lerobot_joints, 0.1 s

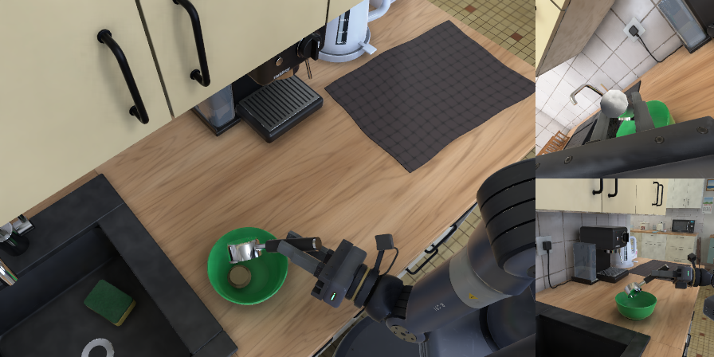R joints -97 39 130 -145 81 22, 133 441 147, 46 89 1, 78 -40 -47, 23. Torso joints 535. Camera -171 442 865, 51 6 -86, 8 -100 -2
{"j1.pos": -96.9, "j2.pos": 39.3, "j3.pos": 129.6, "j4.pos": -145.2, "j5.pos": 81.4, "j6.pos": 22.0, "grip.pos": 21, "t1.pos": 535.2}

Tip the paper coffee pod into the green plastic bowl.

{"j1.pos": -97.4, "j2.pos": 39.1, "j3.pos": 129.2, "j4.pos": -146.1, "j5.pos": 81.7, "j6.pos": 14.8, "grip.pos": 0, "t1.pos": 535.3}
